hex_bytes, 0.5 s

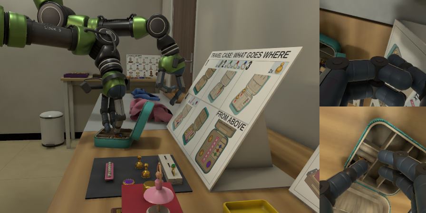R -120 192 647, 1 100 0, -55 1 84, 12, tips 0 -14 145, 12 15 147, -12 14 147. L 20 133 796, -18 96 -23, 95 23 21, 0, tips 0 28 145, 12 22 98, -12 22 97. Base. Camera 1040, 1 20 98, 100 -3 0

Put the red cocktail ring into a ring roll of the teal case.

7FC7F077E800800800D2F8007B98008008247FF80082B805800800800800800800FEC800800800800800800800800800800800800
